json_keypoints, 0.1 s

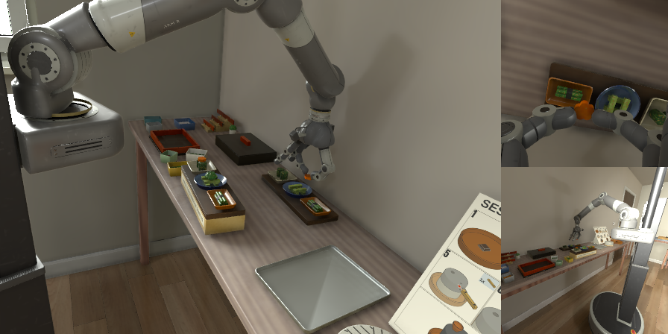R 670 -221 124, 0 0 -100, 17 98 0, 18, tips 0 -22 158, 30 116 164, 0 19 160, -30 116 164. Base. Camera -198 -781 580, 67 62 -40, 70 -70 9
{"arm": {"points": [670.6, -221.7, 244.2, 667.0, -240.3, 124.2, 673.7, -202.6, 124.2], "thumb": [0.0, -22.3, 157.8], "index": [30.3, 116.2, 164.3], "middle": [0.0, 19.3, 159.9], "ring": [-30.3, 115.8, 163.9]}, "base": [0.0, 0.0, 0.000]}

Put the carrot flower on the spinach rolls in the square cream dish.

{"arm": {"points": [695.4, -173.1, 243.6, 694.1, -184.7, 123.6, 697.1, -161.5, 123.6], "thumb": [0.0, -20.5, 156.8], "index": [30.3, 120.2, 160.8], "middle": [0.0, 16.9, 158.8], "ring": [-30.3, 115.5, 164.1]}}
